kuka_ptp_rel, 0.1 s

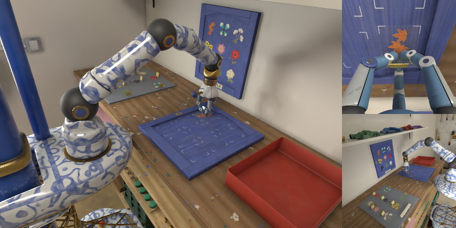R joints 13 49 20 76 -16 57 -51, 637 14 35, 1 1 -100, 50 87 1, 6, tips 0 -11 147, 10 4 148, -9 5 147. Torso joints 494. Base. Camera -54 -631 593, 50 68 -53, 81 -58 3

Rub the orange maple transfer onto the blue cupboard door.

PTP_REL {A1 0.01, A2 -0.10, A3 0.01, A4 0.15, A5 0.00, A6 -0.07, A7 0.02}
GRIP(0.0)
SET_thumb({thumb_x 0.0, thumb_y 1.8, thumb_z 0.1})
SET_index({index_x 1.9, index_y 1.0, index_z -0.3})
SET_middle({middle_x -1.0, middle_y 0.4, middle_z -0.2})
